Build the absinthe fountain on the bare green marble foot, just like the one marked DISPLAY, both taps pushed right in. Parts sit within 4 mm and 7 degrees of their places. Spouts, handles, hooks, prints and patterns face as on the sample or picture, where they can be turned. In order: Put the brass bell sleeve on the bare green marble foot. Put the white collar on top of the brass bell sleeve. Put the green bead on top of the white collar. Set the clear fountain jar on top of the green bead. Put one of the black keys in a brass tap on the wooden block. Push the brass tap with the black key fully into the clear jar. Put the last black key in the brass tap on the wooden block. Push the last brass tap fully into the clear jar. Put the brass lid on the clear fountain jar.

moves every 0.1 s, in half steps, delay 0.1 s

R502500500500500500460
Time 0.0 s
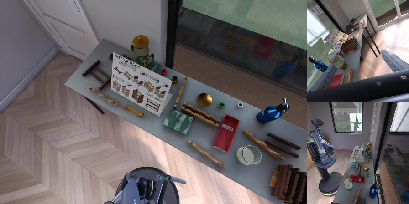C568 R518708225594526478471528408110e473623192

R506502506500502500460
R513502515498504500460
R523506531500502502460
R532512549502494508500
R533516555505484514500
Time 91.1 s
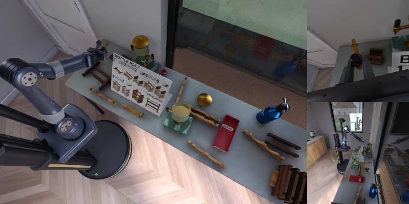C568 R404713436505560580598515483020e367625332

R492464494506464500500
R494466494506462498500
R494468494506462498500
R494470494506464498500
R494470492504464496500
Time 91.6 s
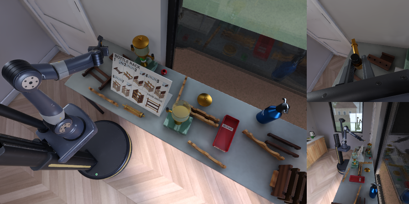C568 R402704434477556580597514518020e371626333

R494472492504464496500
R494474494504464496500
R494474494504464494500
R496476492504464494500
R496476492504462496500
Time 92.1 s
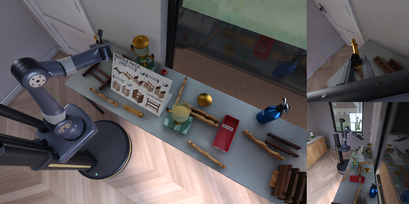C568 R401697433454555570586508550020e376628336

R496476492502462496500
R496476492502464494500
R496478492502464494500
R496480490502464494500
R498480490500466494500
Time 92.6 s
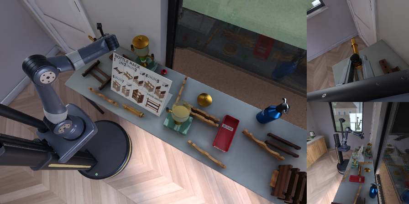C568 R400691431436557551564503577020e383632343

R498480490500468494500
R498486494500474494500
R498490496500482496500
R498494496502490498500
R500496496502496500500
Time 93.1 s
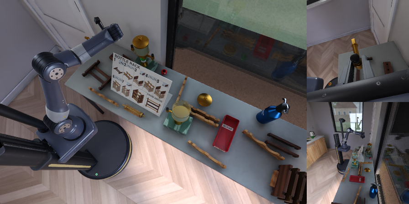C568 R399688430429561534543500590020e386635347

hold
hold
R500498498
hold
hold
R498498498
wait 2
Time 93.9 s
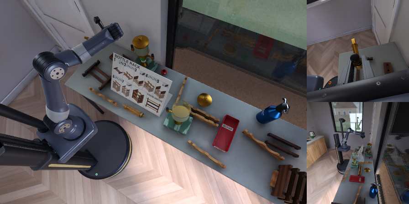C568 R399687430428561534543500590020e386635348

hold
B500499500
B501495500
B501488500
B502482500
B503476500
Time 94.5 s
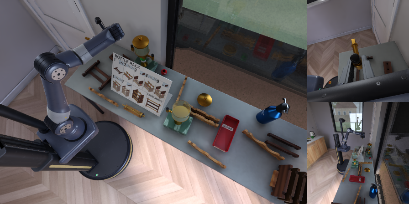C568 R402687427428561534543500590020e390635345

B503470500
B504465500
B504460500
B505455501
B505450501
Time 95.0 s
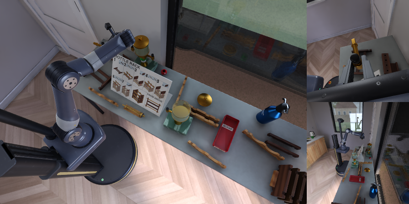C568 R418687415428561534543500590020e406635333

B506446500
B506442500
B507438501
B507435501
B508433500
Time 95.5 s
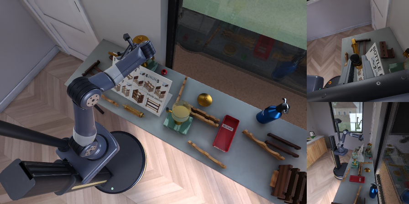C568 R445687395428561534543500590020e432635313

B508432500
B508429500
B508429501
B508428501
B508426500
